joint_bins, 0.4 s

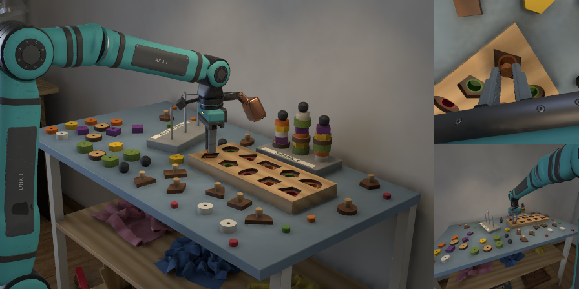R joints -21 2 105 0 72 21, 628 217 883, 0 0 -100, 1 100 0, 19. Camera 119 -1397 1512, 29 89 -34, 95 -31 1

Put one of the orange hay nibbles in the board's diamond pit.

127 129 131 128 124 127 36
